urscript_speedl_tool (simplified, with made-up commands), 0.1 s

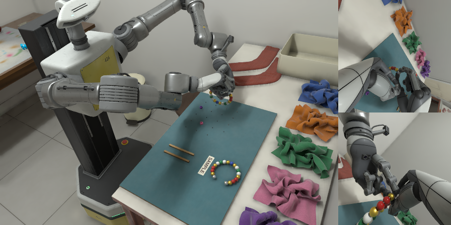R 173 666 864, 65 76 -4, 76 -65 7, 1, tips 18 38 122, 19 63 123, 7 47 70, -11 45 62. L 135 648 891, -45 7 -89, -55 -81 21, 1, tips 17 -38 134, 17 -63 135, 7 -49 68, -11 -47 60. Camera 786, -7 65 76, 99 11 0

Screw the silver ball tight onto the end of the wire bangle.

right: speedl(in_tool([0.000, 0.000, 0.000, 0.01, 0.02, 0.07]), a=5)
right: rq_move(255)
right: set_thumb([0.000, -0.035, 0.010])
right: set_index([-0.006, 0.041, 0.016])
right: set_middle([0.000, 0.005, 0.012])
right: set_ring([0.000, 0.000, 0.015])
left: speedl(in_tool([0.000, 0.000, 0.000, 0.00, 0.00, 0.00]), a=5)
left: rq_move(255)
left: set_thumb([0.000, 0.000, 0.000])
left: set_index([0.000, 0.000, 0.000])
left: set_middle([0.000, 0.000, 0.000])
left: set_ring([0.000, 0.000, 0.000])
